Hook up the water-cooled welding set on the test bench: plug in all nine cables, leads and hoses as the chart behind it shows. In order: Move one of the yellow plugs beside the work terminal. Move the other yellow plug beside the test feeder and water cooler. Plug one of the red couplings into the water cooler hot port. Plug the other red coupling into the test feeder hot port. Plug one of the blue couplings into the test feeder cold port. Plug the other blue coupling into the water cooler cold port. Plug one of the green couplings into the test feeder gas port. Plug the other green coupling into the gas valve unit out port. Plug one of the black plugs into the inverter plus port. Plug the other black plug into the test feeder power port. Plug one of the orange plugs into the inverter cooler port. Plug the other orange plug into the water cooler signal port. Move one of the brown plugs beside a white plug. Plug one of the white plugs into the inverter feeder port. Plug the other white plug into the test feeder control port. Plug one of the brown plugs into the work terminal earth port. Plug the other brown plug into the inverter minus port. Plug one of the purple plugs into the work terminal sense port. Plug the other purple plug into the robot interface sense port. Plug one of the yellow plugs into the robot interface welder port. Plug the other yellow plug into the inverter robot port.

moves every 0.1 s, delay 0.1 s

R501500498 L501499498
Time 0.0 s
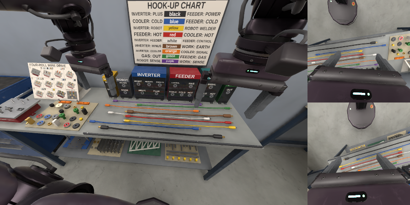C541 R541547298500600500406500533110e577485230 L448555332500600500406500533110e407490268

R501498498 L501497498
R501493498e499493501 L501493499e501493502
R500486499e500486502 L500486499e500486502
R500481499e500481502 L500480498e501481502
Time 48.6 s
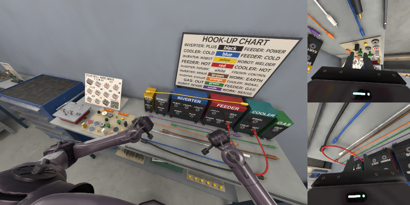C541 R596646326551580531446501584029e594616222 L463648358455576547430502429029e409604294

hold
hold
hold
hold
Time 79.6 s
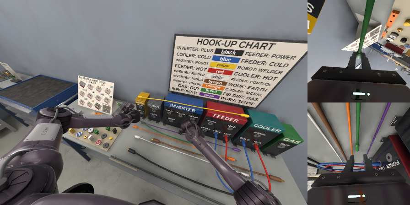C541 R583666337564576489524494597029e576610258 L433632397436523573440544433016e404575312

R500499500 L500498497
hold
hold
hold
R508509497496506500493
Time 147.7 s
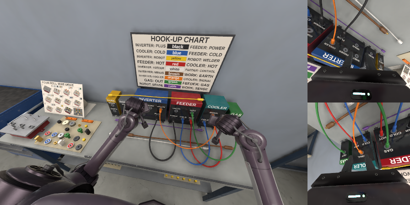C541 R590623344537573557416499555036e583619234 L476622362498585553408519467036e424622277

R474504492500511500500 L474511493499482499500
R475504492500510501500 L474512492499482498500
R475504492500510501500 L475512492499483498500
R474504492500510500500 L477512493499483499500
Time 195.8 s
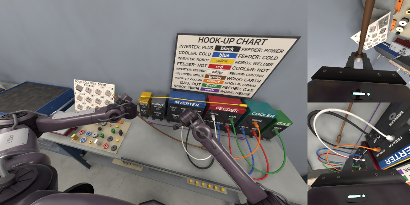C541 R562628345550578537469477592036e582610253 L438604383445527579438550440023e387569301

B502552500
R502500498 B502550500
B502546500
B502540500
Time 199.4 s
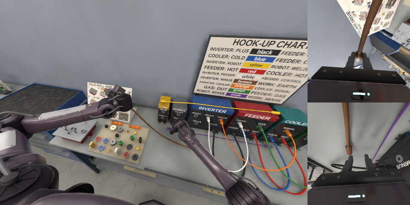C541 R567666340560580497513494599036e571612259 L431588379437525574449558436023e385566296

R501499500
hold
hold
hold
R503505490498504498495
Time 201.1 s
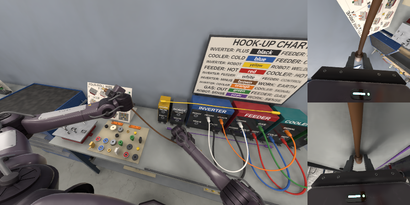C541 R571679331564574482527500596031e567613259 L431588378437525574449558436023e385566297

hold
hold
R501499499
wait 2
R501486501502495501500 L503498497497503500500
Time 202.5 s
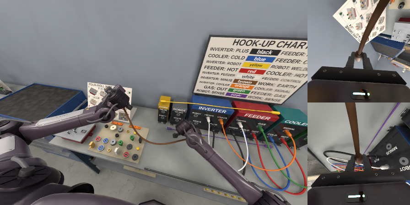C541 R570648337561577518486488598023e586610251 L435588375451541577433538436023e384572293

R504459499502484499500 L521508489489511503500
R507464495499484498500 L531517485489512503500
R508467493497484496500 L540525483489513503500
R509470492497484495500 L545528483490514502500
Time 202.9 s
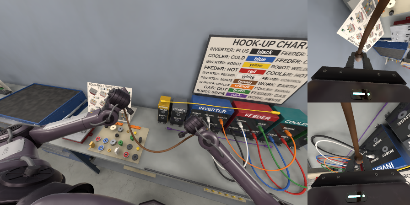C541 R571630337554576536460486591023e590611244 L444592371461553576421524443023e388579295

R509473492497484495500 L546529483490514502500
R508478495497484495500 L547528485490514503500e525524511
R508483501496484495500 L548527489490515502500e530526511
R507491508496485495500 L550525495492515502500e533529508
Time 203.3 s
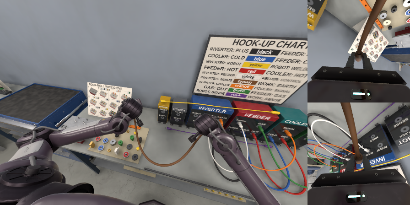C541 R574618335550574546438494578023e591613239 L464605364475563574410512459023e396589299

R506498514496485495500 L551524500494515502500e535529505
R505506520495485494500 L551521506496516502500
R504513524495485495500 L550519509496516501500
R503518525495485495500 L548521510496515501500
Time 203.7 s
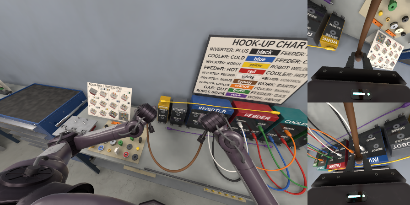C541 R578618343544573552419507558023e586615239 L490618365492570571401505484023e416604300

R502523523496486495500 L544525510497515501500
R500534519497488496500 L532534510498513501500
R500544514499491497500 L519544508499510501500
R499549509500492497500 L510550507500509501500
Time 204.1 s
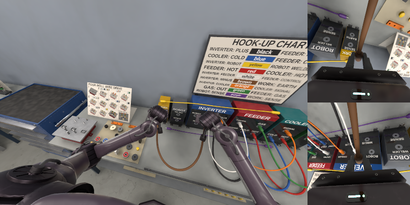C541 R578631353538574556410516540023e589613240 L507632370505574568400502505023e429616291

R498550506500493498500 L506551506500508501500
R498550505499493498500 L505552506500508500500
R498549505499493498500 L505551506500508500500
R499543505500494498500 L504545505500507501500
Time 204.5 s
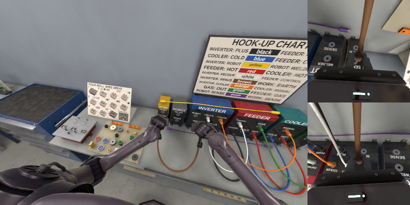C541 R578651356535573559407520531023e593610240 L510652373512574566401501516023e434622282

R499535503500495498500 L503535504500505501500
R499519501 L500519502500503500500
L498505500
hold
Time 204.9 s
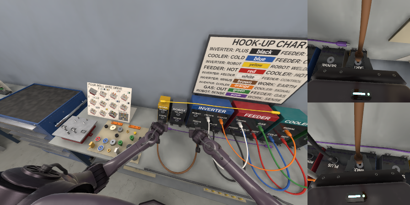C541 R578666358533572561406523524023e593609241 L512668375516574565403500525023e437624277

hold
hold
hold
R498499499 L499499500
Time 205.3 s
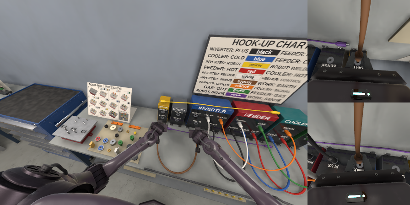C541 R578666358533572561406523524023e593610242 L512668375517574565403500525023e437624278

R498499499 L498499501e500498505
R498499499
hold
hold
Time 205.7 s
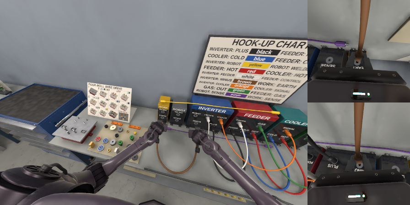C541 R578667358533572561406523524023e593610242 L512668376516574565403500525023e436624278

hold
R503497508e498497510 L503497506
R505496517 L505496512
R505497517 L505497514
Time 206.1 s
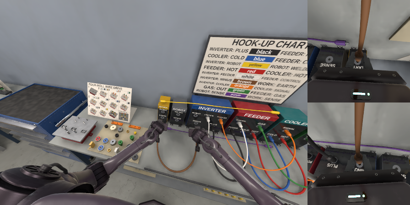C541 R579666363533572561406523524023e592608246 L513667379517574565403500525023e438623281

R502499512 L503499512
R502497510 L502498509
R501498508 L501498508
R502498508 L501498509
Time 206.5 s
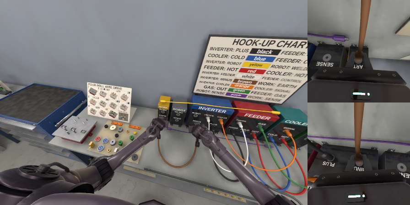C541 R580666367533572561406522524023e590608248 L514667383517574565403500525023e441623282

R502499509 L502499509
R503499510 L503498510
R503499512 L504499512
R503499513 L504499513
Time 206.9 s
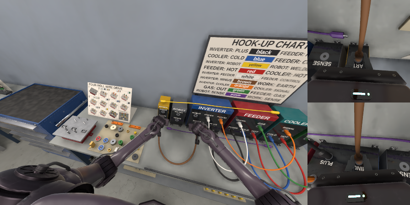C541 R581666371533572561406523524023e589608253 L516667387516575565403500524023e445622286

R504499515 L504499514
R504499515 L504499514
hold
hold
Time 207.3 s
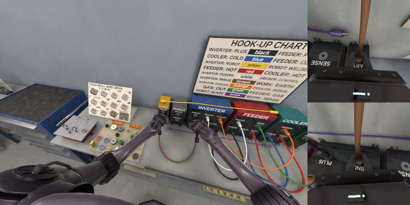C540 R582666375533573560406523524023e587607257 L516667391516575564403500524023e448621290

hold
R502499508 L503499507
R502499506 L502499505
R501499504 L501499503
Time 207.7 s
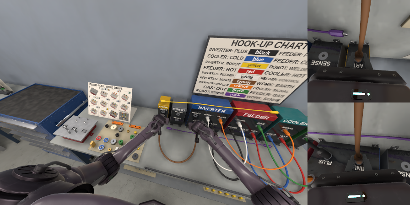C541 R582666374533573560406523524023e587607257 L516667390516575564403500524023e447621289

R501499502 L501499502
L501499501
hold
hold
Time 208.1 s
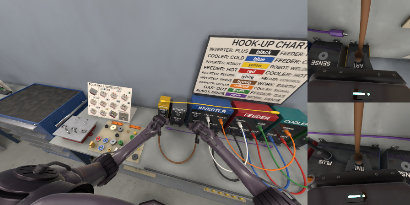C541 R582666373533572561406523524023e588607254 L516667389516575565403500524023e446621287

R501499501 L501499500
R500499500501500500513 L501499500501500500513
hold
R500499500 L500499499
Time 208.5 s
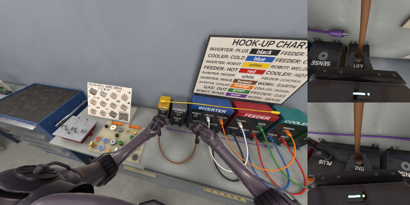C541 R581666372533572561406523524023e588607253 L516667388516574565403500524023e445621286

hold
hold
hold
R499497497 L499497497
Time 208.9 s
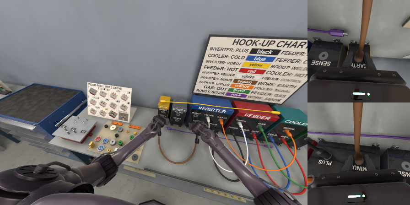C541 R581666372533572561406523524036e588607252 L516667388516574565403500524036e445621285

R499489490 L498489491
R498479484499500500500 L496479485
R495469478 L494469479
R493463475500501501495 L493463475499500500495
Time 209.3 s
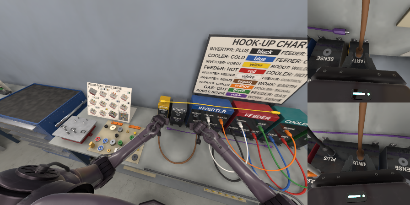C541 R580659367533573561406523524036e590608249 L515661383516574565403500524036e442622284

R496462474500503501500 L489460476498498499500
R498463475500505501500 L484460480496496497500
R500466477499509503500 L478462483493495495500
R503469478499512503500 L474463485491493494500
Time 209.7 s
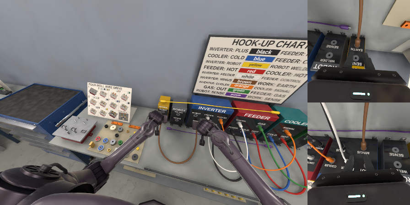C541 R579643357534573559407520529031e593610241 L509643374517576562402504521031e436623280

R505472475500513503500 L470467485491492495500
R508476472500513503500 L467472484492491496500
R509483472501513503500 L465479484496488499500
R510488474502512503500 L464485485500485503500
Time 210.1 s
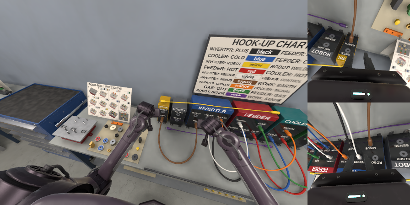C541 R582631344542575551414515549031e588616235 L493628367513582555401513505031e437626273

R512492474503512503500 L462490486501484505500
R512495473503513502500 L460493486502483505500
R514496471503513502500 L460494485502483505500
R514496471503512502500 L461495484501485505500
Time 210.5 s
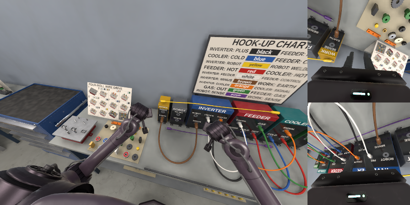C541 R587628334548574547423510563031e591616229 L479625361495581559402506483031e420620278

R512497475502510502500e503500484 L467495486501487505500
R510498480502508501500e501501488 L474496489501489504500
R505499489e501500494 L485497494501494502500
hold
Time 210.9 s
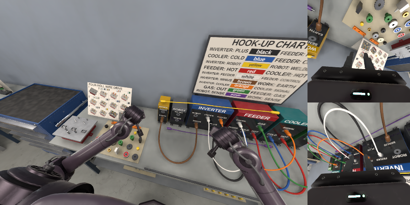C541 R592627324552574543432505573031e593615221 L465624357479579558406501465031e405612281

hold
R500500499
hold
hold
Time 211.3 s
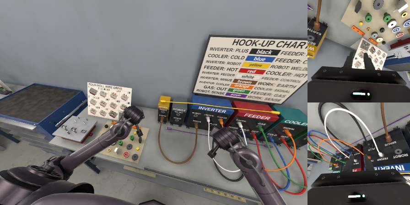C541 R592627324552574543432506573031e593615220 L465624356479579558406501465031e404611281

R500499498 L500499498
R500499498 L500499498
R500499498
hold
hold
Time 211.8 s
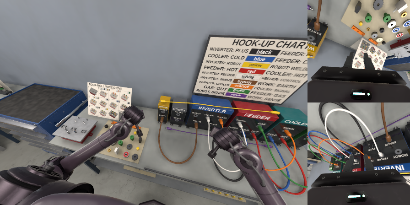C541 R592627324552574543432506573031e593615220 L465623356479579558406501465031e404611281

hold
B502493502
B504482505
R503500499500501501500 B507469509
B510459512
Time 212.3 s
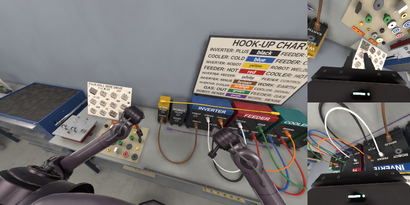C541 R593627323553574543432506573031e596615220 L466624356480579558406501465031e407611280

B512450514
B513446514
L500500498 B513444515
B513446515
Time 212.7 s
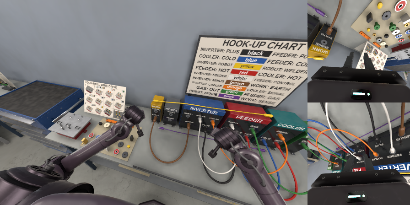C541 R593627324552575542433505574031e593616220 L465623356479579558406501465031e404611281

B512451514
B510459512
B507468509
B504480506
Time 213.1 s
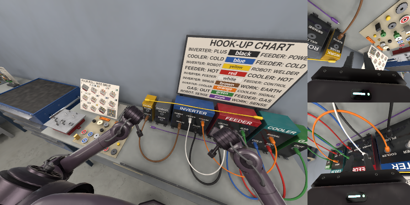C541 R591627324552575542433505574031e593616221 L465623356479579558406500465031e404611280

B502492502
hold
hold
hold
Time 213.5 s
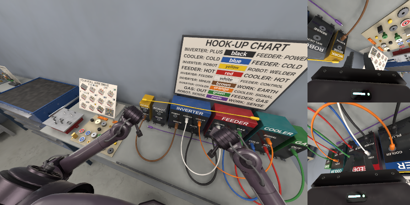C541 R591627324552574542433505574031e592616221 L464623356479579558406501465031e403611280

L502499499
hold
hold
hold
